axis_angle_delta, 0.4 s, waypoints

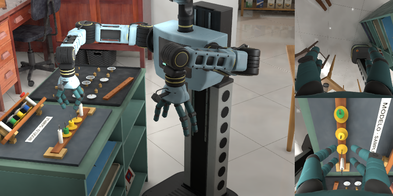R 517 -212 122, 0 0 -100, 59 -81 0, 32, tips 19 -24 131, 19 24 131, -19 23 131, -19 -24 131. L 519 404 276, 0 0 -100, 0 -100 0, 112, tips 19 66 131, 19 -66 131, -19 -66 131, -19 66 131. Base. Camera 1387 1266 947, -59 -68 -43, -74 67 -2

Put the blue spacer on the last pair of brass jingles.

right position: -6.8 -13.8 0.7; rotation: -0.24 0.96 -0.17 0.3; gripper: 3.2; thumb: 0.0 0.0 0.0; index: 0.0 0.1 0.0; middle: 0.0 0.0 -0.1; ring: 0.0 0.0 0.0
left position: 0.0 -0.1 0.0; rotation: 0.92 0.40 -0.03 0.1
